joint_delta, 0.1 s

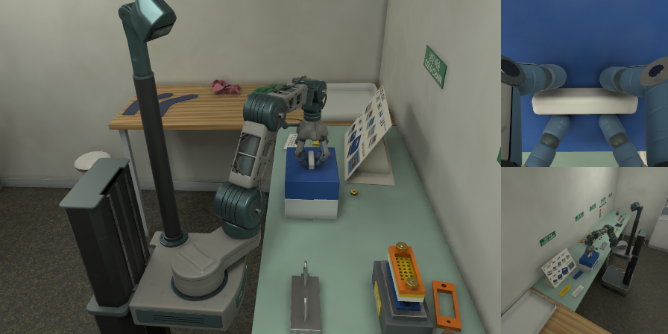R joints -51 -12 25 79 1 76 16, 364 514 1031, 1 1 -100, 70 72 1, 54, tips 0 -37 157, 34 0 157, 0 35 157, -36 0 157. Torso joints 592. Base. Camera 344 -796 1789, -13 85 -52, 99 12 -5

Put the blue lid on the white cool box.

R497502492468504538497475t500513497i483500494m500481494r520500494 B500500500
